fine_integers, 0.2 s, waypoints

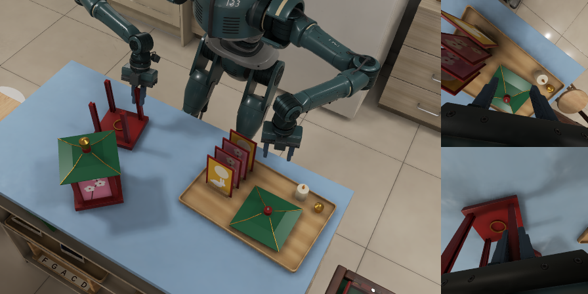R 439 -105 120, 33 8 -94, -25 97 0, 16. L 419 417 183, 0 0 -100, -39 92 0, 60. Base. Camera 1278 724 1355, -53 -31 -79, -54 84 3
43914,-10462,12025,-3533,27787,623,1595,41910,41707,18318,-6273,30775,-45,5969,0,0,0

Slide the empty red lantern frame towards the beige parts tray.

42969,-6374,12214,-4164,27581,575,0,40668,46687,16514,-7289,30576,103,5969,-23,21,1
